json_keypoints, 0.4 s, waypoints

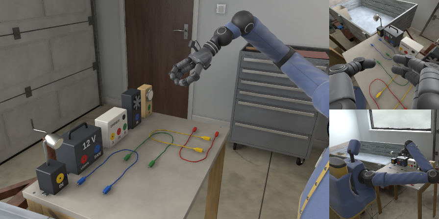R 683 -165 308, 45 64 -62, 76 -64 -11, 38, tips 0 -31 158, 15 29 160, -15 29 160. Base. Camera 254 779 667, 41 -81 -42, -89 -46 2
{"arm": {"points": [628.9, -241.9, 383.3, 661.1, -146.7, 311.6, 705.1, -184.1, 305.3], "thumb": [0.0, -31.3, 158.5], "index": [15.2, 29.3, 160.2], "middle": [-15.2, 29.3, 160.2]}, "base": [0.0, 0.0, 0.000]}

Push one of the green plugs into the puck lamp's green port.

{"arm": {"points": [635.3, -168.7, 364.1, 693.9, -115.1, 269.5, 719.1, -167.8, 273.4], "thumb": [0.0, -31.1, 158.4], "index": [15.2, 29.5, 160.3], "middle": [-15.2, 29.5, 160.3]}, "base": [-0.1, 0.0, 0.000]}
